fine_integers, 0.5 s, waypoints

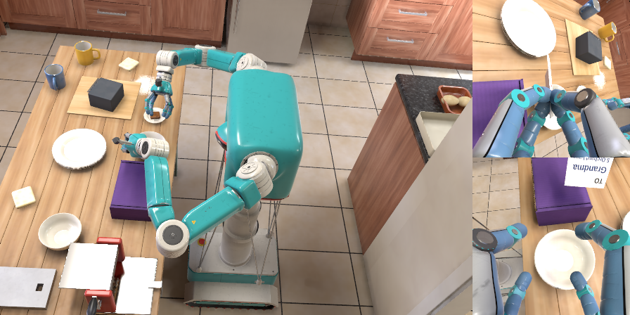R 391 -121 1100, 11 76 -64, 63 -55 -54, 69, tips 0 -42 123, 41 0 123, 0 41 123, -42 0 123. L 468 81 1144, 53 -61 -60, 48 -37 80, 0, tips 0 6 121, 8 0 123, 0 -7 122, -7 0 123. Base. Camera 216 1117 2329, -8 -64 -76, -99 0 11
39073,-12128,109979,-22013,-7306,-4825,6914,0,-4157,12309,4129,0,12325,0,4097,12292,-4219,0,12324,46838,8070,114359,20364,9041,3269,0,0,568,12132,771,0,12296,0,-705,12223,-710,0,12274,0,0,0

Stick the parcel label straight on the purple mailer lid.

39047,-12074,110009,-22017,-7304,-4817,6948,0,-4203,12329,4125,0,12332,0,4088,12293,-4188,0,12320,46813,8134,114359,20366,9050,3264,0,0,-230,11631,-232,400,11690,-100,296,11632,589,0,11474,-179,-403,937
